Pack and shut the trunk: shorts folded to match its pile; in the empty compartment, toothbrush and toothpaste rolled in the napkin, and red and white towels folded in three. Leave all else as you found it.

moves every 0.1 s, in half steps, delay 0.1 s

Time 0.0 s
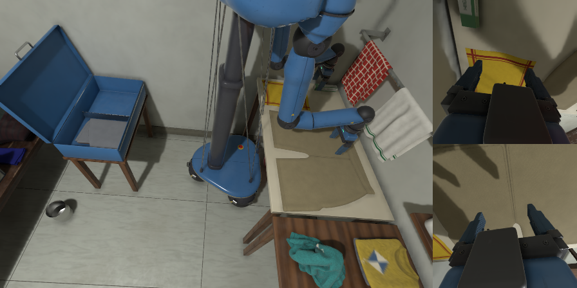C554 R678711411500600500496500400094e599669413 L681705525500600500496500400094e604669522

hold
R500496500 L500494500
R500484500e500484500 L500484500e500484500
R500468500e500468500 L500470500e500468500
R500458500e500460500 L500458500e500460500
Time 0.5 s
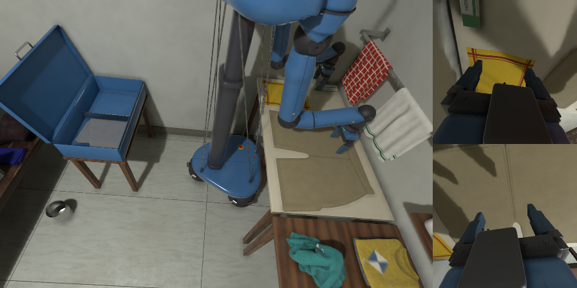C554 R678708411500600500496500400094e600666413 L681701525500600500496500400094e605666522

R498450501e502460499 L500448500e503460501
R498452501e502460499 L500452500e502460499
R500458500e500460500 L497458499e500460500
R500460500e500460500 L497462499e500460500
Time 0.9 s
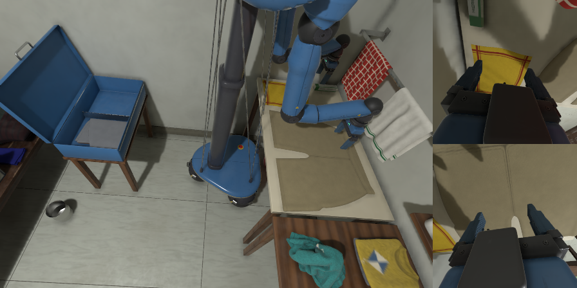C554 R678697412500600500496500400094e600657413 L681691525500600500496500400094e605657522

R500462500e500460500 L500462500e500460500
R500462500e500460500 L500462500e500460500
R500460500e500460500 L500460500e500460500
R500460500e500460500 L500460500e500460500
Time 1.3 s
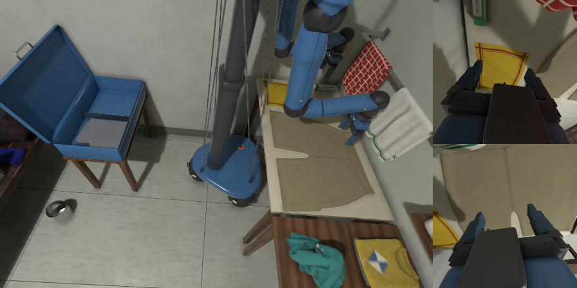C554 R678688412500600500496500400094e600648413 L681682525500600500496500400094e605648522

R500464500e500460500 L500464500e500460500
R500474500e497462499 L500474500e496462500
R499488498e497478499 L500488500e496478500
hold
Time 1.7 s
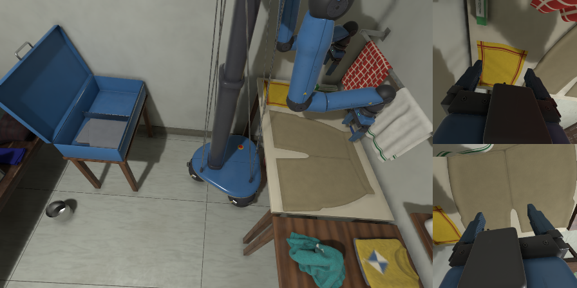C554 R678683411500600500496500400094e600640413 L681677525500600500496500400094e604640522

hold
hold
L500498500
R500498500500502500500 L498498501500502500500
R496496488496512497500 L496500497499512498500
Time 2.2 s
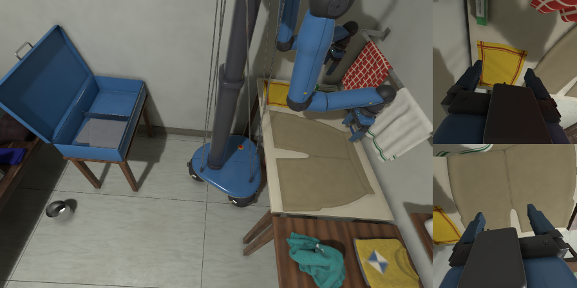C554 R678683411500600500496500400094e599641413 L681677525500600500496500400094e604640522

R491494473495524494500 L493502495496524497500
R489494465495530494500 L490502494496530496500
R489494465493530495500 L491502496496530496500
R490494467492530493500 L491502496496530496500
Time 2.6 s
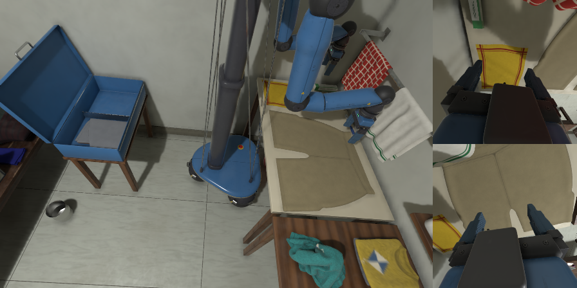C554 R676682406503600497481497402094e597641413 L680677524502600498481498402094e602641522

R490494467492530493500 L491502496496532496500
R490494467493530495500 L491502496496532497500
R490494467493530495500 L490502494496530497500
R490494467492530493500 L492502493496530496500
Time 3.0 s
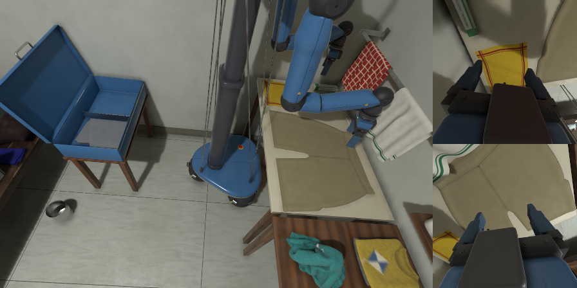C554 R674680398507599489456493411094e593642413 L678678523504600493455496411094e598641522

R489494465492530493500 L491502496496530496500
R489492465493530495500 L490502494496530496500
R489492465493530495500 L490502494496530496500
R489494465492530493500 L491504496496530497500
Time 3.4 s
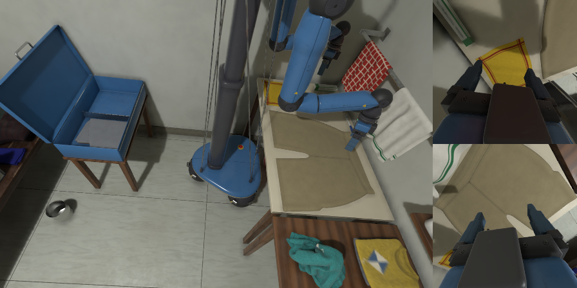C554 R672679390508598482435491424094e590642413 L676678521505599489435495424094e596642522

R489494465492530493500 L493504495496530497500
R490494467493530495500 L490502494496530496500
R490494467493530495500 L490502494496530496500
R488492466492530493500 L490502494496530497500
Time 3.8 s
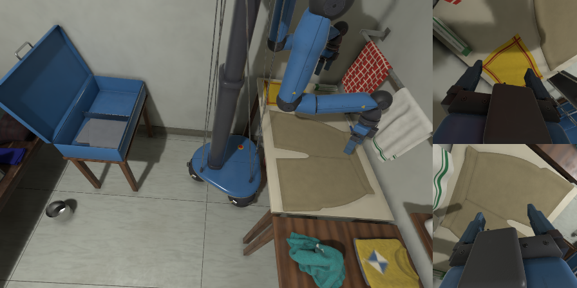C554 R669678383508596475419491442094e589642413 L674679520505599484419495442094e594642522

R488492466492530493500 L491502496496530497500
R488494466493530495500 L491502496496530496500
R490494467493530495500 L490502494496532496500
R490494467492530493500 L490502494496532496500
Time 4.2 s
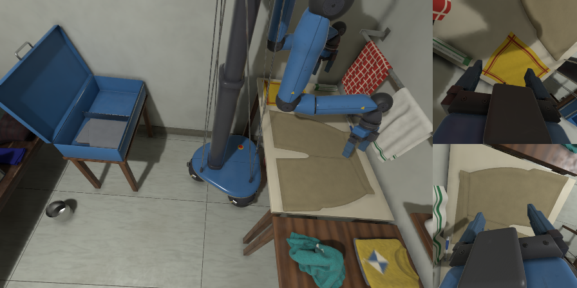C554 R667676375506594468407493463094e589642413 L672680519504598480407496463094e592642522

R488494466492530493500 L490502494496530496500
R488492466493530495500 L488502495496530497500
R488492466493530495500 L489502496496530497500
R488494468492530493500 L491502496496530496500
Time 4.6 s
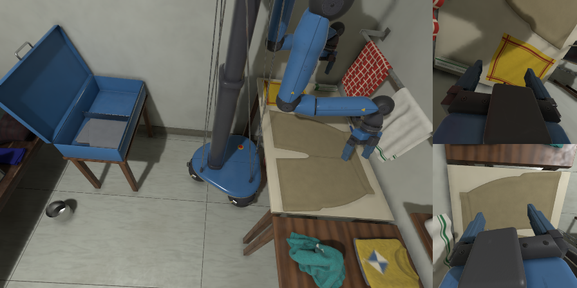C554 R664675368502593462401496483094e589642412 L670680518501597477401498484094e592642522

R489494470492528493500 L490502494496528496500
R492496479496518496500 L492502497497518499500
R496498493
hold
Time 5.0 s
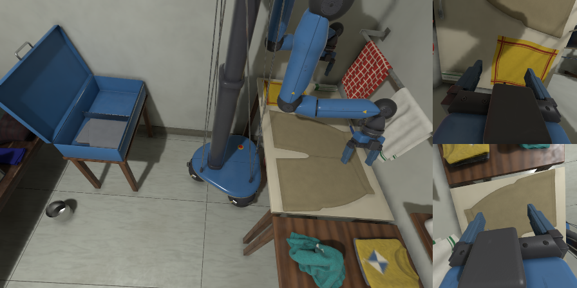C554 R662674362499591458400500503094e590642412 L668681517499597474400500504094e591642522

hold
R473492478495512503500
R447486453488524504500
R439486445487526504500
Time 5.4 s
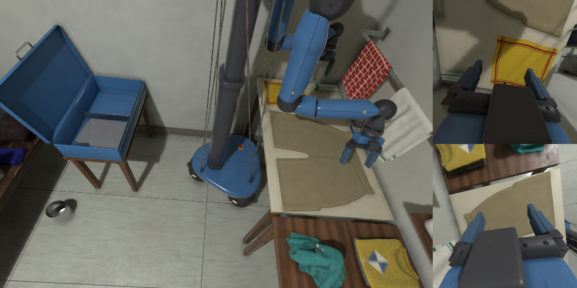C554 R658673358495589455400499510094e589642412 L668681517499597474400500504094e591642522

R440484447487526504500
R440484447487528504500
R440484447487528504500
R440484447487526504500
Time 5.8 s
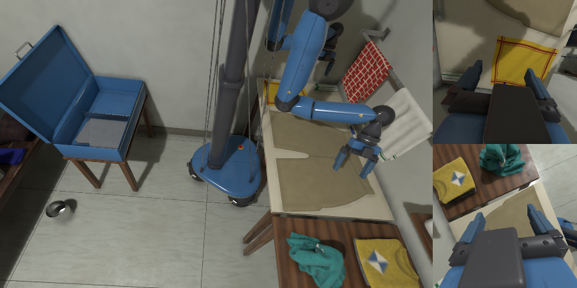C554 R645670346482584449405498530094e587642412 L668681517499597474400500503094e591642522

R440484447487526504500
R438484448487528504500
R437484451487528504500
R431484461490528507500
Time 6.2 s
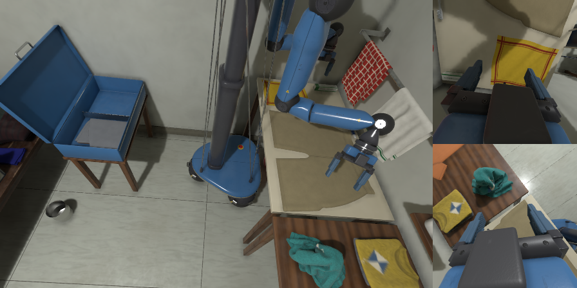C554 R629666333467577446415500552094e587642411 L668681517499597474400500503094e591642522

R424482473493528508500
R420482479495530507500
R421484481494530505500
R421484481495530507500
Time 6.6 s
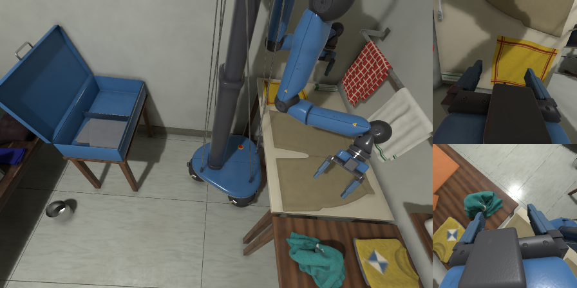C554 R614663328453574451427499568094e587642411 L668681517499597474400500503094e591642522

R421484481496530506500
R420482479495530507500
R420482479495530507500
R421482481495530507500
